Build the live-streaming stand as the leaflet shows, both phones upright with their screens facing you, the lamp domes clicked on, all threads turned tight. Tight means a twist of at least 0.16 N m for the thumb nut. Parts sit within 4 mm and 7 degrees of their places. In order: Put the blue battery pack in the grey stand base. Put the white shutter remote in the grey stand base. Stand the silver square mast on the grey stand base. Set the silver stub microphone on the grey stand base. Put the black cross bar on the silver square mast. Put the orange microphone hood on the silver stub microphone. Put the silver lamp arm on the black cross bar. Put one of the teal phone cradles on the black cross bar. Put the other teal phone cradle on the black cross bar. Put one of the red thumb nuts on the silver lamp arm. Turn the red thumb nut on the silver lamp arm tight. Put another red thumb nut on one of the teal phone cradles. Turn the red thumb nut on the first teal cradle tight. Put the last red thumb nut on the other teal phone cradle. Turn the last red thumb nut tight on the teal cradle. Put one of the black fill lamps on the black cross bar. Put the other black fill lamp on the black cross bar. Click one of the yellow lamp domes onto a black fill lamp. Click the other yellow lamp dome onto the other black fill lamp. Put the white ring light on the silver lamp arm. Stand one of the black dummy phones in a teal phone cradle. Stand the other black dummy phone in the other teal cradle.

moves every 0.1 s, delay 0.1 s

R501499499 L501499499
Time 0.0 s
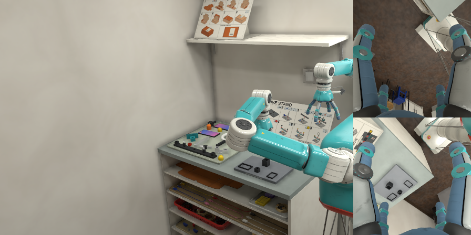C519 R657652638500600500429500430126t500427623i572500623m500572623r428500623e716611676 L577662597500600500571500570126t500573623i573500623m500427623r427500623e543620534

B497500504
B490500515
B480500531
R502497497 L502497496 B471500545
B463500557
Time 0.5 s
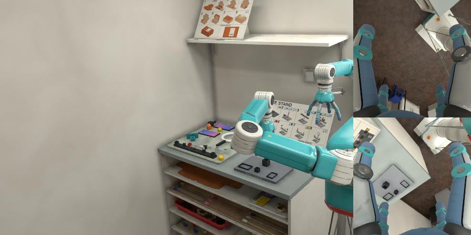C519 R657652634501600500433500426126t500427623i572500623m500572623r428500623e715611675 L580663589500600500568500574126t500573623i573500623m500427623r427500623e547620526

R500499499 B458501569
B454501579
L500499499 B452502588
R500499499 B453503591
B456504591
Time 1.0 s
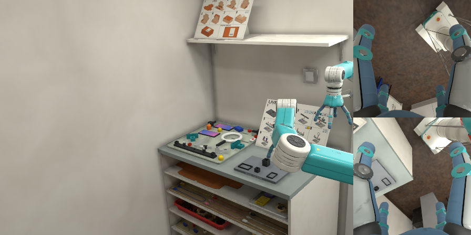C519 R660652616501600500449500414126t500427623i572500623m500572623r428500623e709611669 L594662556500600500551500586126t500573623i573500623m500427623r427500623e573620490

B462505585
B470506577
R500499501 B479507565
B489508550
B498509534
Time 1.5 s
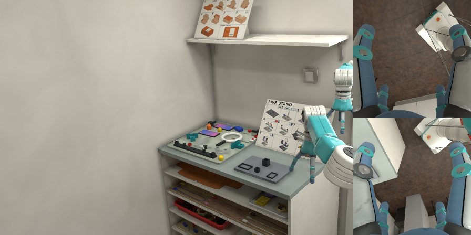C519 R662652602500600500465500406126t500427623i572500623m500572623r428500623e700611662 L607662531500600500535500594126t500573623i573500623m500427623r427500623e601620461

L498500501 B505510521
R500499502 L499499502 B509510515
L499499502 B512511510
B515512510
B519512512
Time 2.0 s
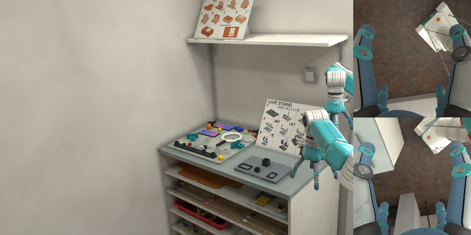C519 R651652598500600500476500403126t500427623i572500623m500572623r428500623e685611661 L604662522500600500525500597126t500573623i573500623m500427623r427500623e607620451

B522513513
B525514517
B528514521
L501499499 B531515525
B533516530
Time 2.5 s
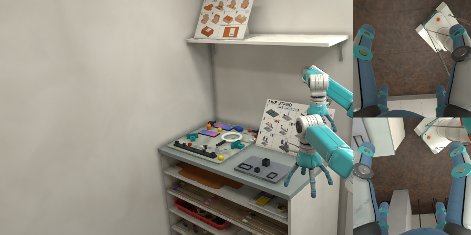C519 R630652593500600500489500401126t500427623i572500623m500572623r428500623e655611660 L594662511500600500511500599126t500573623i573500623m500427623r427500623e607620441

R499499499 L499499499 B536517536
B538518539
B541520543
B543521547
B545522550
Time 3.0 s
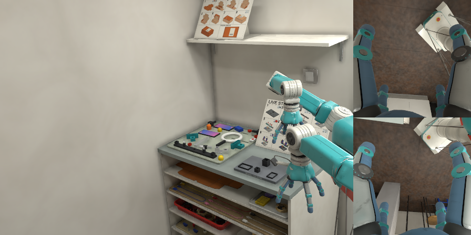C519 R597652579500600500511500401126t500427623i572500623m500572623r428500623e609611651 L580662491500600500489500599126t500573623i573500623m500427623r427500623e609620427

L501499499 B546524553
B548526555
R500499499 B549527557
B550529559
B550531562
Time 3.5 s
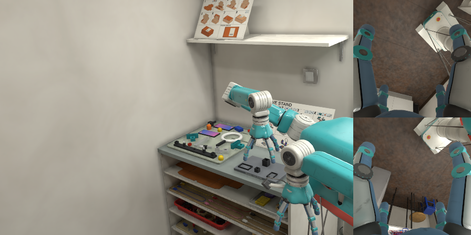C519 R560652552500600500539500408126t500427623i572500623m500572623r428500623e553611624 L569662462500600500462500592126t500573623i573500623m500427623r427500623e614620408

B551533562
B552535562
B552537564
L500499499 B551539565
R501499499 B551542564
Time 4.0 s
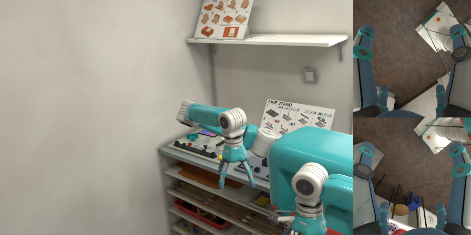C519 R530652510500600501565500424126t500427623i572500623m500572623r428500623e500611577 L566662428500600500435500576126t500573623i573500623m500427623r427500623e625620391

B551544562
B550546562
B550548561
B549550558
B549552555
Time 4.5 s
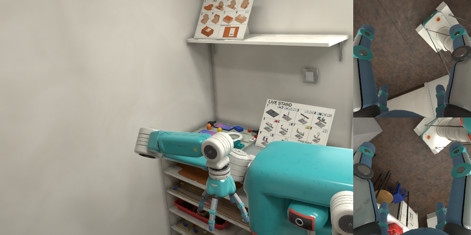C519 R514652461500600501586500448126t500427623i572500623m500572623r428500623e465611516 L573662395500600500415500552126t500573623i573500623m500427623r427500623e642620378

B551555554
B552556551
B551557550
B549558547
B548559542
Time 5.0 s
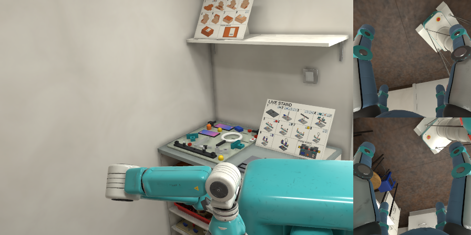C519 R513652416500600500597500474126t500427623i572500623m500572623r428500623e451611454 L589662368500600500404500526126t500573623i573500623m500427623r427500623e659620371

B544561538
B541562535
B538563530
B535564525
R500499501 B532566520
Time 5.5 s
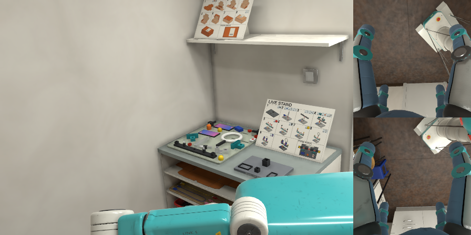C519 R520652380500600500600500495126t500427623i572500623m500572623r428500623e451611402 L604662349500600500400500505126t500573623i573500623m500427623r427500623e673620367

B528567515
B524568511
B521569506
B517570500
B513570496
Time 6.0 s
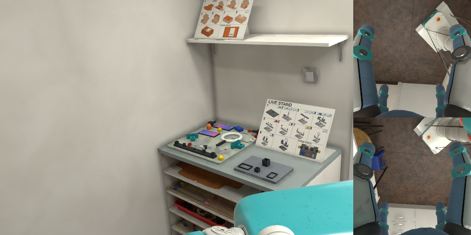C519 R528652359500600500600500508126t500427623i572500623m500572623r428500623e457611370 L615662339500600500400500493126t500573623i573500623m500427623r427500623e682620366

B509571490
B505572484
hold
hold
L498499501
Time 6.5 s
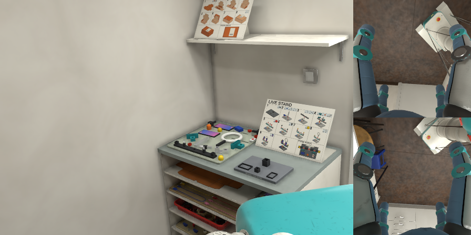C519 R526652357499600500600501504126t500427623i572500623m500572623r428500623e458611365 L613662334499600500400499496126t500573623i573500623m500427623r427500623e683620361

hold
hold
L502499500
hold
hold
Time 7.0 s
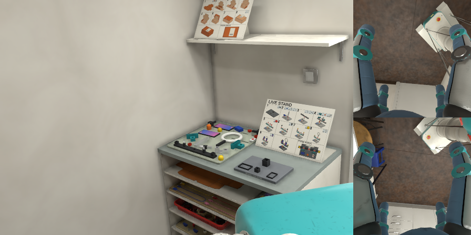C519 R531652354499600500599501511126t500427623i572500623m500572623r428500623e460611361 L619662336500600500401500490126t500573623i573500623m500427623r427500623e685620365

L498498503
hold
B501499511
L503500499 B498499508
B490499510
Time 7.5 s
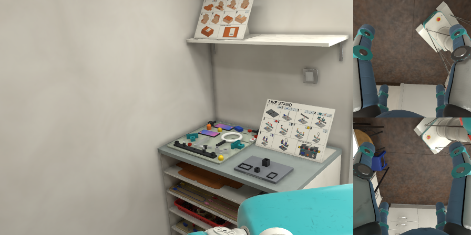C519 R526652359499600500600501503126t500427623i572500623m500572623r428500623e457611370 L612662334499600500400499498126t500573623i573500623m500427623r427500623e681620358

B480499515
B474498523
R501498503 B468498527
B462498530
B457498533
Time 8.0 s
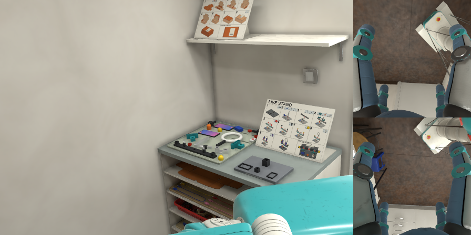C519 R527652370500600500600500506126t500427623i572500623m500572623r428500623e457611379 L614663348500600500400500494126t500573623i573500623m500427623r427500623e681620371

B452498535
B447498537
L500498501 B443498540
R500499501 B438498543
B435498544
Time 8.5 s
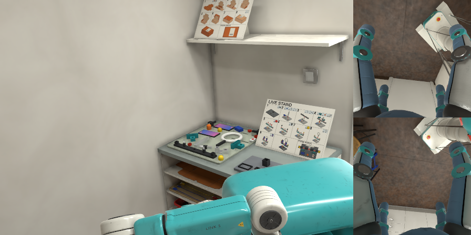C519 R529652394499600500599500515126t500427623i572500623m500572623r428500623e459611397 L618662380500600500401500486126t500573623i573500623m500427623r427500623e683620407

B433498546
L500499501 B430498548
B428498548
B427498549
B426498550
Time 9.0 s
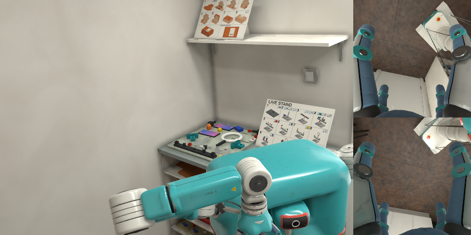C519 R530652426499600500597500526126t500427623i572500623m500572623r428500623e459611420 L620662423500600500403500475126t500573623i573500623m500427623r427500623e681620456

B426499550
B427499549
R500499500 B428499551
B430499549
B433499548
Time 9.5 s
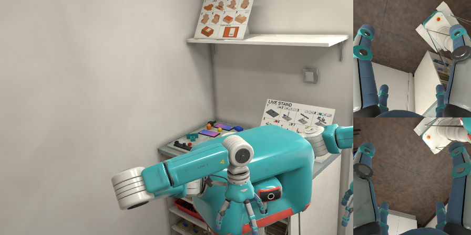C519 R526652460499600500593500537126t500427623i572500623m500572623r428500623e457611445 L616662467500600500407500463126t500573623i573500623m500427623r427500623e673620507

B437499547
B440499546
B444500543
B449500539
B454500540
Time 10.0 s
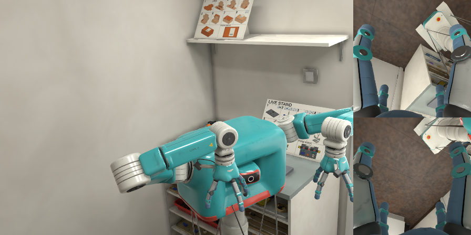C519 R521652487499600500589501546126t500427623i572500623m500572623r428500623e453611466 L609662503500600500411500454126t500573623i573500623m500427623r427500623e662620550

B460501536
B465501533
R499499500 B471501532
B478502529
B484502525
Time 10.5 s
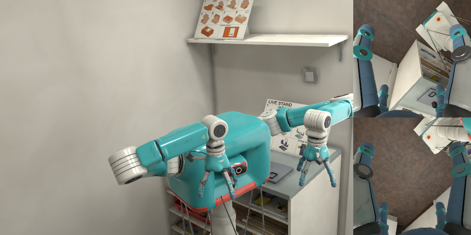C519 R516652502499600500586500551126t500427623i572500623m500572623r428500623e450611479 L604662524500600500414500449126t500573623i573500623m500427623r427500623e652620575

B491503520
hold
L499499499
R499499500
hold
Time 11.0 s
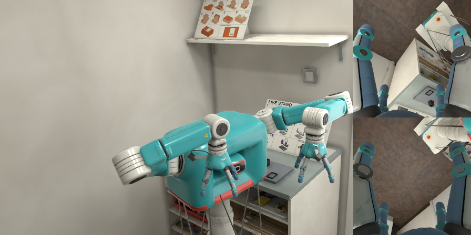C519 R518652504499600500584500555126t500427623i572500623m500572623r428500623e452611479 L605663528500600500416500445126t500573623i573500623m500427623r427500623e650620584

hold
hold
hold
hold
hold
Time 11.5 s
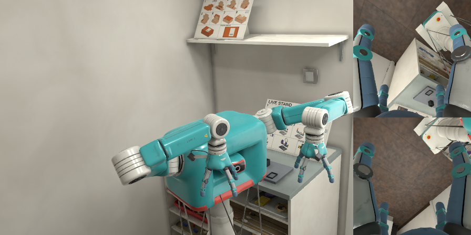C519 R518652504499600500584500555126t500427623i572500623m500572623r428500623e452611479 L604662529500600500416500445126t500573623i573500623m500427623r427500623e650620584

hold
B498500504
B492500516
B483500534
L498497505 B476499553
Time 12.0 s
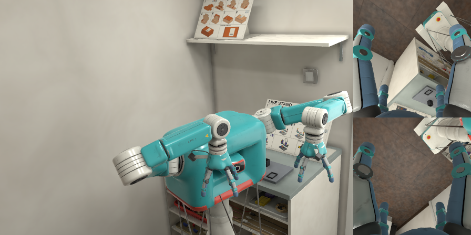C519 R519652505499600500583500556126t500427623i572500623m500572623r428500623e453611479 L604663531500600500417500444126t500573623i573500623m500427623r427500623e649620587

R499498504 B473500566
L501499501 B473501569
B477502568
B484503555
B491505533
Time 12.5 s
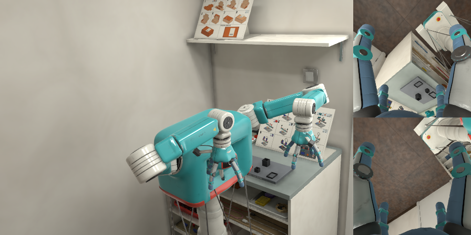C519 R524652516500600500572500570126t500427623i572500623m500572623r428500623e464611478 L604662557500600500428500431126t500573623i573500623m500427623r427500623e640620617

R500499498 L500500498 B492506519
B484506513
R496498502 L497497501 B473506517
R494497505 B462504528
B453503536
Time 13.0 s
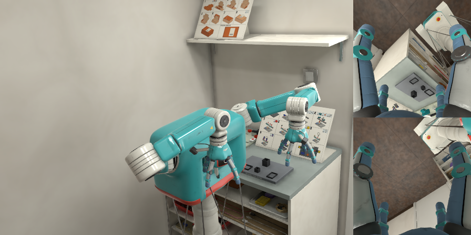C519 R519652522499600500570500571126t500427623i572500623m500572623r428500623e462611482 L598662565500600500430500429126t500573623i573500623m500427623r427500623e633620627

L500499502 B446502540
B441501543
R498498502 B437501543
L499499501 B434501542
B434501543
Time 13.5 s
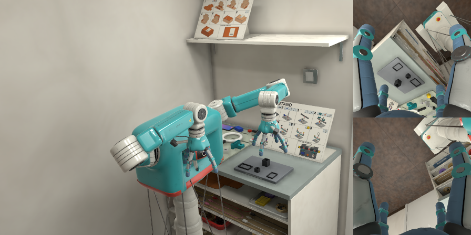C519 R502652544499600500565500576126t500427623i572500623m500572623r428500623e448611499 L578662593500600500435500424126t500573623i573500623m500427623r427500623e609620656

B437501542
B441501541
B449501539
B456501537
B465501532
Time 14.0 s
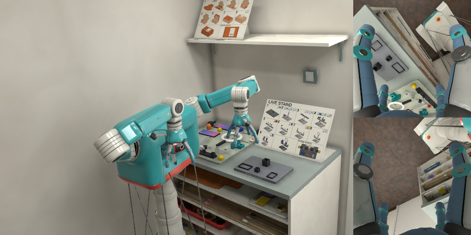C519 R483652565500600500559500581126t500427623i572500623m500572623r428500623e432611516 L555662619500600500441500419126t500573623i573500623m500427623r427500623e581620685

L500499499 B477502528
B488502524
hold
hold
L499499499
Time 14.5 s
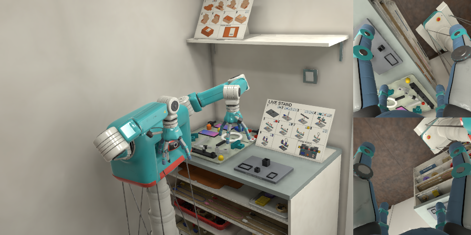C519 R480652571499600500554501584126t500427623i572500623m500572623r428500623e430611521 L549662629500600500445500416126t500573623i573500623m500427623r427500623e569620698

hold
hold
hold
L501500502t500499500i499500500m500501500r501500500 B500500500
L502504513501499503500t500491500i491500500m500509500r509500500
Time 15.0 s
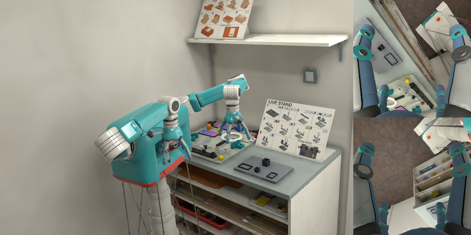C519 R481652571499600500554500584126t500427623i572500623m500572623r428500623e431611521 L549662629500600500446500416126t500573623i573500623m500427623r427500623e569620698

L505508527501497507500t500488500i488500500m500512500r512500500
L510515540501495511500t500489500i489500500m500511500r511500500
L513521549501494514500t500492500i489500500m500511500r511500500
L513523554501493515500t500494500i489500500m500511500r511500500
L513521555500493515500t500495500i489500500m500511500r511500500
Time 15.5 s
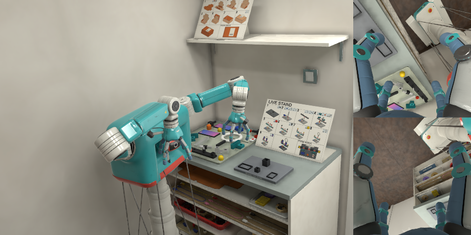C519 R481652571499600500554500584126t500427623i572500623m500572623r428500623e431611521 L553671648482598501453492412101t500558624i557500624m500443624r443500624e571627716

L513521555499492514500t500495500i489500500m500511500r511500500
L513521555498491513500t500494500i496500500m500504500r504500500e478505558
L513520555498491512500t500492500i496500500m500504500r504500500
L512519556497490511500t500491500i496500500m500504500r504500500
L513519557497489509500t500499500i492500499m500508499r508500499
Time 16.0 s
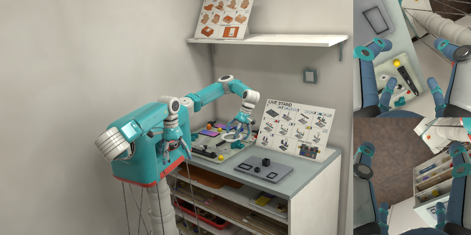C519 R480652571500600500554500584126t500427623i572500623m500572623r428500623e431611521 L560682677458590492472479407081t500548624i546500624m500454624r454500624e560632748

L513519558497489508500t500487498i474500494m500526494r526500494
L512519558497489507500t500496499i495500499m500505499r505500499
L512518558497488505500t500499500i507500501m500493501r493500501
L512517558498487503500
L511516559499487501500i508500501m500492501r492500501
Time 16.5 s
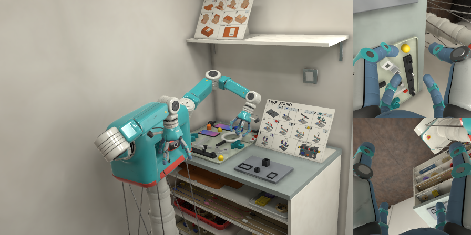C519 R480652571499600500554500584126t500427623i572500623m500572623r428500623e431611521 L566693708450583475497470405066t500542623i538500623m500462623r462500623e542628767

L511516559499487500500
L511516559500488498500
L510515559502488497500
L510514559503488495500
L510514559504489494500
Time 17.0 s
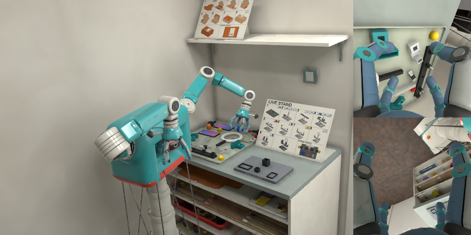C519 R480652571500600500554500584126t500427623i572500623m500572623r428500623e431611521 L572702740460584464519470407072t500543623i543500623m500457623r457500623e532622772

L510514558506490493500
L510514558507490492500
L509514558509491491500
L509513558510492491500
L509513557511493490500
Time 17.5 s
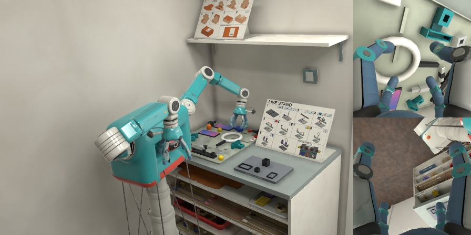C519 R480652571500600500554500584126t500427623i572500623m500572623r428500623e431611521 L578711773479593470533478408072t500543623i543500623m500457623r457500623e530621772

L509514556513495490500
L509514554514496490500
L509513549514497491500
L508513543513498492500
L506512533511498494500
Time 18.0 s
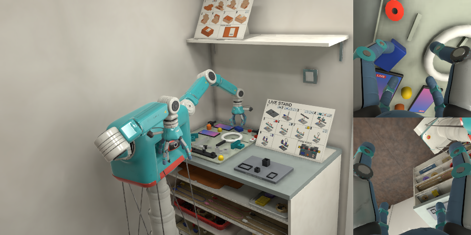C519 R480652571500600500554500584126t500427623i572500623m500572623r428500623e431611521 L583719802497600492539494408072t500543623i543500623m500457623r457500623e533626773

L504511522507499496500
L501506512504500498500
hold
hold
hold
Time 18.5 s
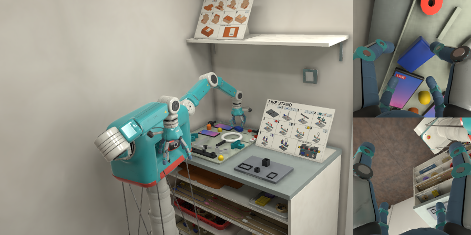C519 R480652571500600500554500584126t500427623i572500623m500572623r428500623e431611521 L584724811502600501539500408072t500543623i543500623m500457623r457500623e535630773

hold
hold
hold
L500498499
hold
hold
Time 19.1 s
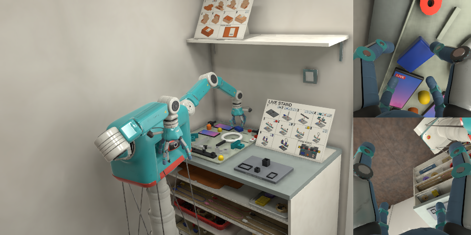C519 R480652571500600500554500584126t500427623i572500623m500572623r428500623e431611521 L584723810502600501540500408072t500543623i543500623m500457623r457500623e535630773

hold
L500501498499499500500
L501503496
L500509497499499500500
L500513499
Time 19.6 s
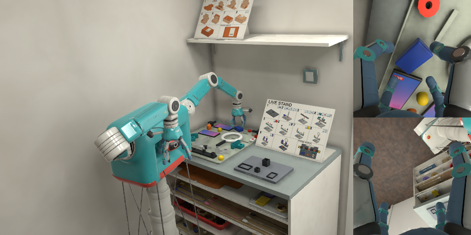C519 R480652571500600500554500584126t500427623i572500623m500572623r428500623e431611521 L585724809502600501540500408072t500543623i543500623m500457623r457500623e535630773

L500512501
L500507501
hold
hold
hold
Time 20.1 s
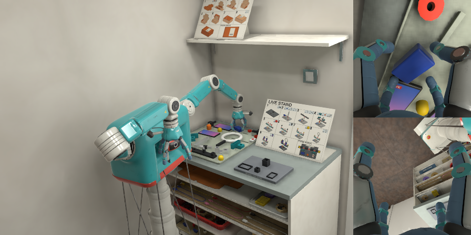C519 R480652571500600500554500584126t500427623i572500623m500572623r428500623e431611521 L585729809502600500541499409072t500543623i543500623m500457623r457500623e537634773

hold
Lt500496500i496500500m500504500r504500500
Lt500495500i495500500m500505500r505500500
Lt500495500i495500500m500505500r505500500
Lt500495500i495500500m500505500r505500500
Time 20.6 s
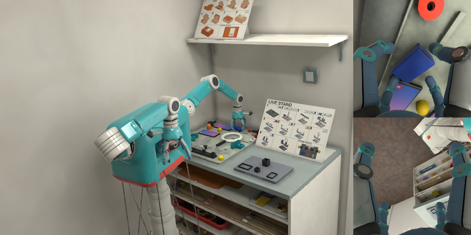C519 R480652571500600500554500584126t500427623i572500623m500572623r428500623e431611521 L585729809502600500541499409067t500540623i540500623m500460623r460500623e537634773

Lt500495500i495500500m500505500r505500500
Lt500494500i495500500m500505500r505500500
Lt500497500i495500500m500502500r505500500
Lt500500499i495500500m500500499r505500500
Li495500500r505500500
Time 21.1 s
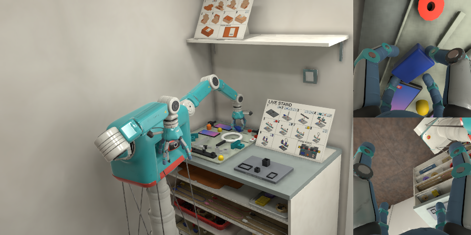C519 R480652571500600500554500584126t500427623i572500623m500572623r428500623e431611521 L585729809502600500541499409057t500534624i534500623m500464624r466500623e537634773

Li495500500m500501500r505500500
Li495500500m500500501r505500500
Li495500500r505500500
Lt500501500i495500500r505500500
Li495500500m500500499r505500500
